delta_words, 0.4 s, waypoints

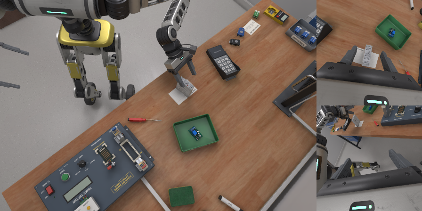R -453 632 368, 81 58 2, -24 36 -90, 110. L 164 746 412, 50 74 -45, -67 0 -75, 69. Camera 876, 5 93 36, 100 -5 0

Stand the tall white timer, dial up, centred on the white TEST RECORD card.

R right 0 L left 8 up 47 away 8 tipaway 0
